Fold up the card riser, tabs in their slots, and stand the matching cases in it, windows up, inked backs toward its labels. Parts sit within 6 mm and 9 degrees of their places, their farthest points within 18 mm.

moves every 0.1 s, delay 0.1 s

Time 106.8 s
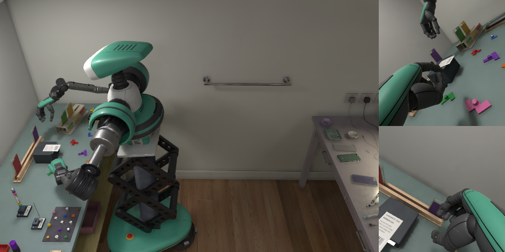C538 R302790628498597475400496493028t515525624i521568625m504568625r487569622l473571609e390780688 L338816561474587542545550426000t533422594i529390621m505460564r490463558l478463554e401740466

R489499449498497501500
R489500449498497501500
R490499449498497501500
R490499450498497501500
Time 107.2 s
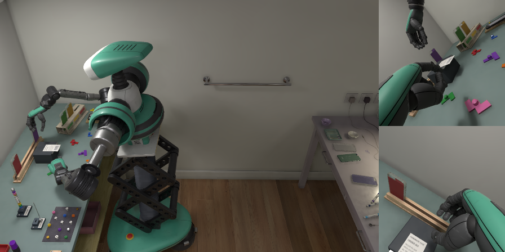C538 R297790606500596473401496488028t515525624i521568625m504568625r487569622l473571609e379781674 L338816561473587542545550426000t533422594i529390621m505460564r490463558l478463554e401740466

R489499450498498501500
R490499451498498501500e479487476
R492499462498498501500e481482489
R494499476e486485495
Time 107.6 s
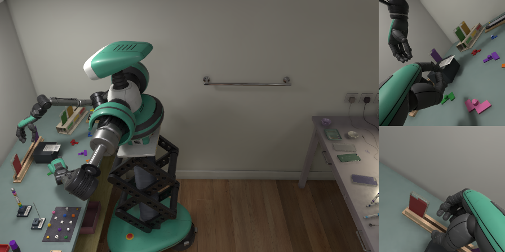C538 R293790584500595470401495484028t515525624i521568625m504568625r487569622l473571609e371778661 L338816561473587543545550426000t533422594i529390621m505460564r490463558l478463554e401740466

R498499489e493492498
R500500497
hold
hold
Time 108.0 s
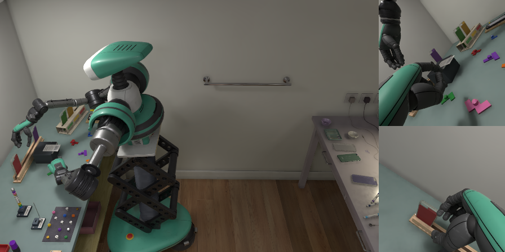C538 R291790577500595469402494483028t515525624i521568625m504568625r487569622l473571609e367774659 L338816561474587543545550426000t533422594i529390621m505460564r490463558l478463554e401740466

R494500493
R487501484
R478504472
R472508466500501500500
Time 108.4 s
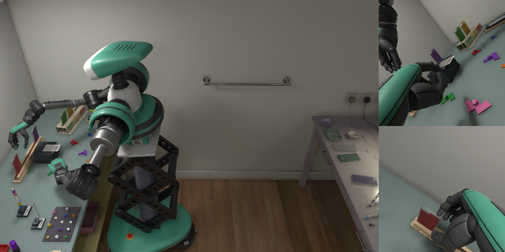C538 R287790573500595469402494483028t515525624i521568625m504568625r487569622l473571609e365772656 L338816561473587542545550426000t533422594i529390621m505460564r490463558l478463554e401740466

R479520473
R489531486
R496533496
R500528500
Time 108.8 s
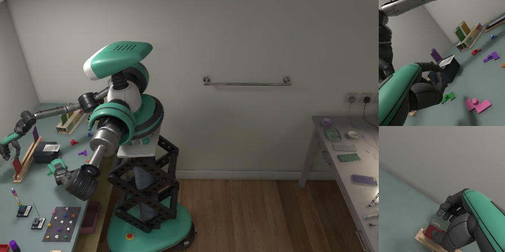C538 R279800563500595470401495484028t515525624i521568625m504568625r487569622l473571609e362769643 L338817561474587543545550426000t533422594i529390621m505460564r490463558l478463554e401740466

R501520500
R500511500
hold
hold
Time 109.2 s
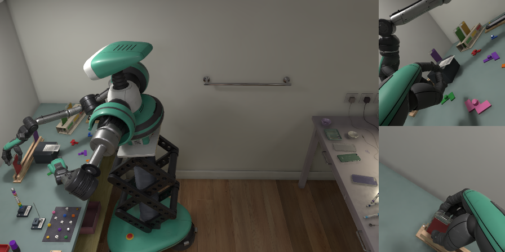C538 R279807563499595469401494484028t515525624i521568625m504568625r487569622l473571609e364772642 L338816561474587543545550426000t533422594i529390621m505460564r490463558l478463554e401740466

hold
Rt500505500i500495500m500495500r500494500l500495500
R500500500
Rt500505500i500495500m500495500r500494500l500495500
Rt500504500i500495500m500495500r500494500l500495500
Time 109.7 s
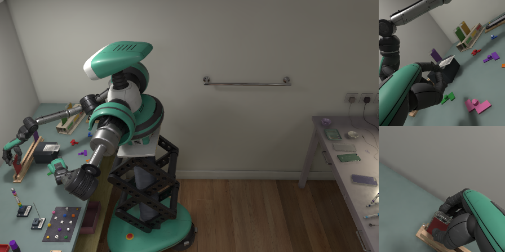C538 R279807563499595469401494484019t515529624i521564625m504564625r487563622l473567609e364772642 L338816561474587543545550426000t533422594i529390621m505460564r490463558l478463554e401740466

Rt500503500i500495500m500495500r500494500l500495500
Rt500504500i500495500m500495500r500494500l500495500
Rt500504500i500494500m500495500r500494500l500495500
Rt500504500i500494500m500495500r500494500l500495500
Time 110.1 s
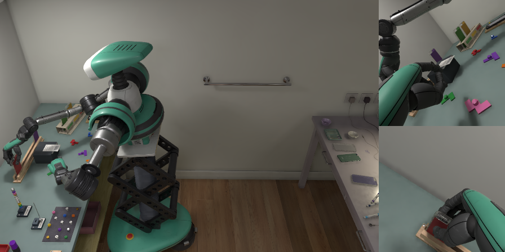C538 R279807563499595469401494484009t515534624i521558626m504558625r487556622l472560609e364772642 L338816561474587543545550426000t533422594i529390621m505460564r490463558l478463554e401740466

Rt500504500i500494500m500495500l500495500
Rt500504500i500495500m500495500l500495500
Rt500505500
Rt500504498i499496498m500500499r500496500l500494500
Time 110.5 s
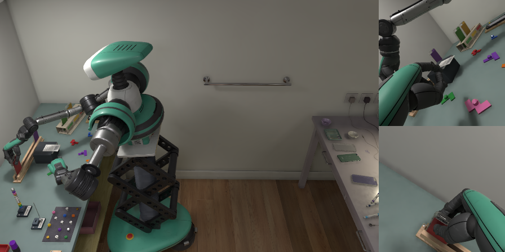C538 R279807563499595469401494484000t515538625i522553626m504551626r487551622l472554609e364772642 L338816561474587543545550426000t533422594i529390621m505460564r490463558l478463554e401740466

Rt501510496i499493497m500499498
Rt501515494i499490496m500497498
Rt501516494i499490496
Rt501516494
R500497500i499489496
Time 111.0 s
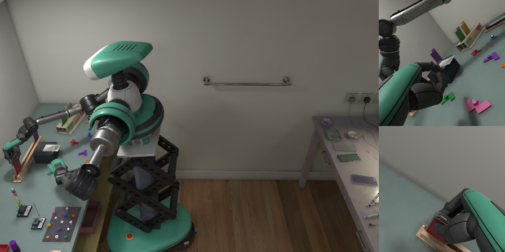C538 R279807563499595469401494484000t516539624i521552626m504550624r487548622l472550610e364772642 L338816561474587543545550426000t533422594i529390621m505460564r490463558l478463554e401740466

R500492500l501498499
R501483500
R501473500e494491504
R504464503
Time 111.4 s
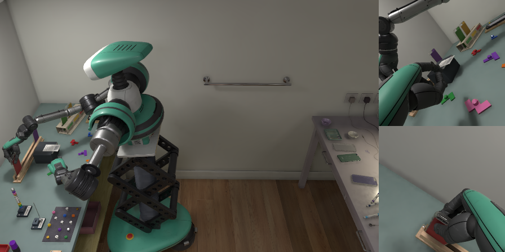C538 R280804563499595469401494484000t516539624i522551626m504550624r487547622l473549609e364771642 L338816561474587543545550426000t533422594i529390621m505460564r490463558l478463554e401740466

R510459507
R518466518
R526483531
R525496543500501499500
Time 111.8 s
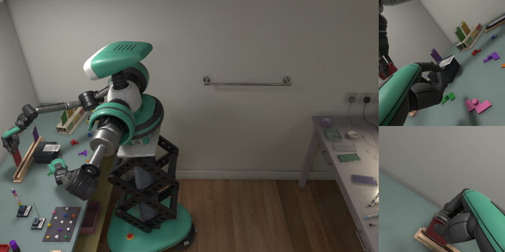C538 R284788566499595469401494484000t516539624i522551626m504549624r487547622l473549609e362769648 L338816561474586543545550426000t533422594i529390621m505460564r490463558l478463554e401740466

R516501551500502499500e516511544
R509501555500502499500
R506501555500502499500
R506501555500502499500
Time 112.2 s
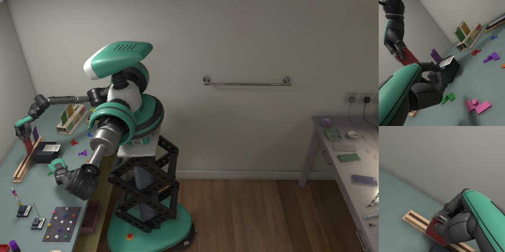C538 R292787587498595469401494487000t516539624i522551626m504549624r487547622l473549609e369774666 L338816561473587543545550426000t533422594i529390621m505460564r490463558l478463554e401740466

R506501555l499500500
R505500555500502499500
R505500555
R506500555501502499500
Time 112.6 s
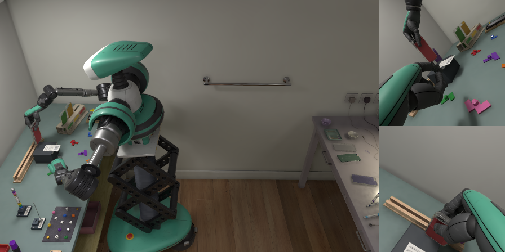C538 R294788611498595468401495490000t516539624i522551626m504549624r487547622l472550609e378775682 L338816561474587543545550426000t533422594i529390621m505460564r490463558l478463554e401740466

R506500554501502499500m501498499l501499500e523490534
R506500554500502499500
R505499554
R505499554500502499500
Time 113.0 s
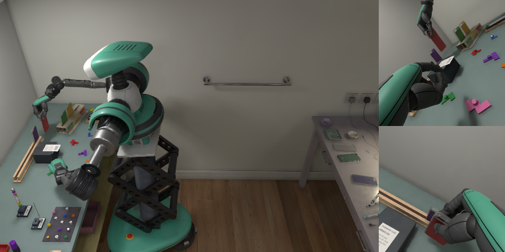C538 R297788634498595469400496493000t516539624i522551626m504550624r487547622l472550610e389772696 L338817561474587543545550426000t533422594i529390621m505460564r490463558l478463554e401740466

R505500554
R506500554500502499500
R506500554500502499500
R505500554500502500500
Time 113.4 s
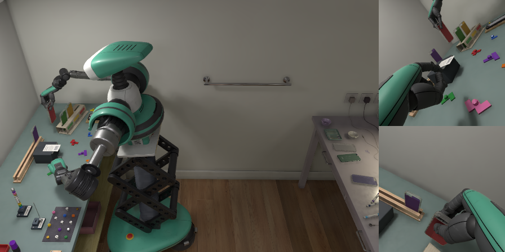C538 R299788658499595469400497496000t516539624i522551626m505550624r487547622l473550610e400766706 L338816561474587543545550426000t533422594i529390621m505460564r490463558l478463554e401740466

R505500554500502500500
R506499554501502499500
R506499554501502499500
R507500553500502499500
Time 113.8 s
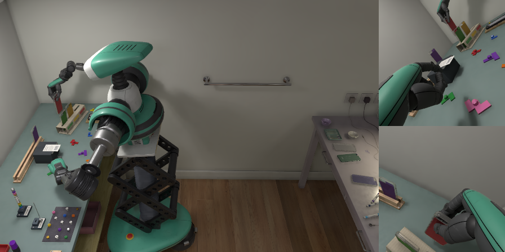C538 R302788681498595469400498499000t516539624i522551626m505550624r487547622l473550610e408760712 L338816561474587543545550426000t533422594i529390621m505460564r490463558l478463554e401740466

R510500552500502499500
R518500540500502500500
R529501519e530494506
R532505504l501498499e529512498
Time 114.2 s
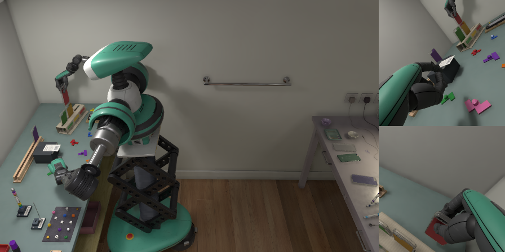C538 R307788703498595468400498502000t516539624i522551626m505550624r487547622l473550610e415754716 L338817561474587543545550426000t533422594i529390621m505460564r490463558l478463554e401740466

R523514500e520522492
R512519499e511518492
R505517499
R501511499
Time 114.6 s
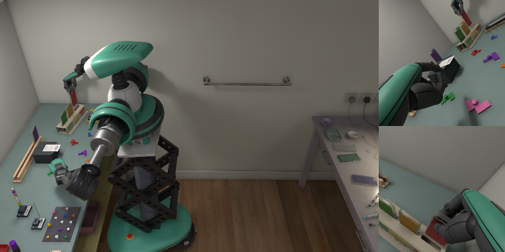C538 R317793704497595469400498502000t516539624i522551626m505549624r487547622l473549609e425760714 L338816561473587543545550426000t533422594i529390621m505460564r490463558l478463554e401740466

R500505499
hold
hold
hold
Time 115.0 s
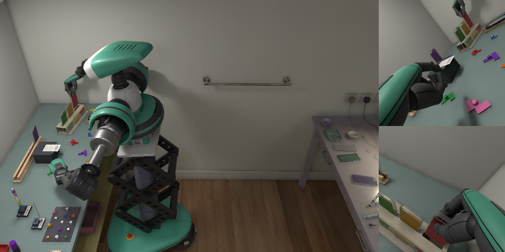C538 R317796704498595469400498502000t516539624i522551626m505549624r487547622l473549609e425762713 L338816561474587543545550426000t533422594i529390621m505460564r490463558l478463554e401740466

R500501500500500499500
R501502500
R501502500499501498500
R501503500499501498500
R501503500
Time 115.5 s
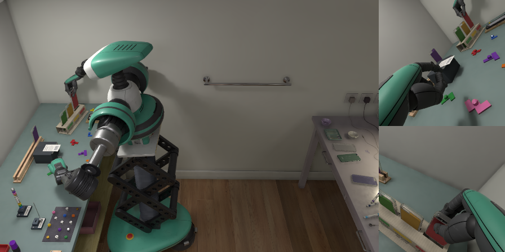C538 R317797704499595468400500503000t516539624i522551626m505549624r487547622l473549609e425761713 L338816561474587543545550426000t533422594i529390621m505460564r490463558l478463554e401740466

R500504500
R500504500l499500500
R500504500
hold
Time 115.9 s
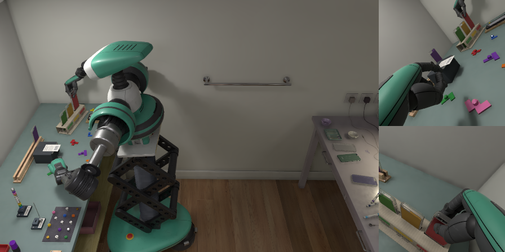C538 R317799704500595468400501503000t516539624i522551626m505549624r487547622l473549609e425762713 L338816561474587543545550426000t533422594i529390621m505460564r490463558l478463554e401740466

R500501500
hold
hold
Rt501515494l501498499
hold
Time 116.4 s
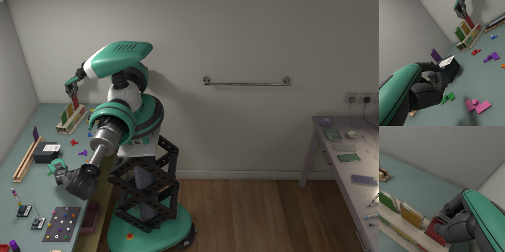C538 R317799704500595468400501503000t516539624i522551626m505549624r487547622l472550609e425762713 L338816561474587543545550426000t533422594i529390621m505460564r490463558l478463554e401740466

R500501500
R501503500
R501507500
R500511500
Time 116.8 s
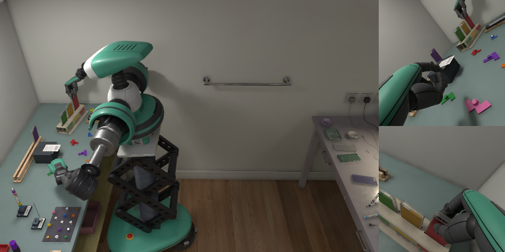C538 R317800704500595468400501503000t516539624i522551626m505549624r487547622l473549609e425762713 L338816561474587543545550426000t533422594i529390621m505460564r490463558l478463554e401740466

R501514500
R501515500
R501514500
R500511500
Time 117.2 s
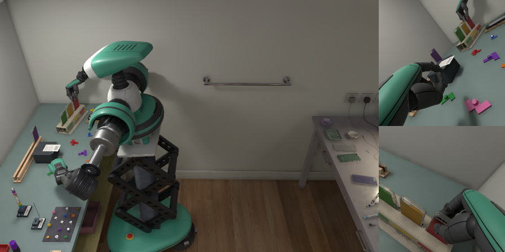C538 R318806704500595468400501503000t516539624i522551626m505549624r487547622l473549609e425764712 L338816561474587543545550426000t533422594i529390621m505460564r490463558l478463554e401740466

R500507500
R500504500
R501502500
hold
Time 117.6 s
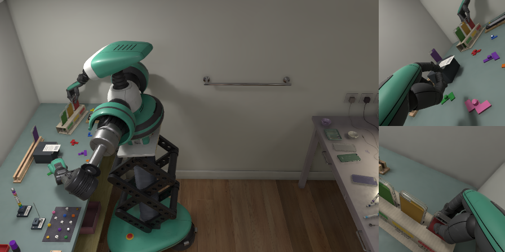C538 R318809704500595468400501503000t516539624i522551626m505549624r487547622l473549609e425766711 L338816561474587543545550426000t533422594i529390621m505460564r490463558l478463554e401740466

R500500500
hold
hold
R499499500499500500500t501509497i499493497l501500500
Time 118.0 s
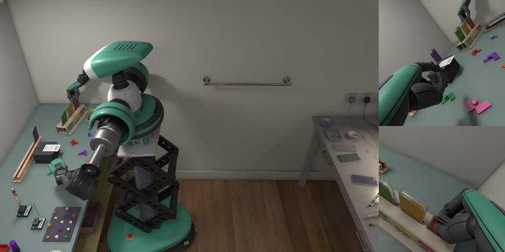C538 R318810704500595468400501503000t516539624i522551626m505549624r487547622l473549609e426766711 L338816561474587543545550426000t533422594i529390621m505460564r490463558l478463554e401740466

R498499500t500502500i500499500m500499500l501500500
Rt500499500i500501500m500501500r500501500l500501500
Rt500499500i500501500m500502500r500502500l499502500
Rt500499499i500503500m500503500r500503500
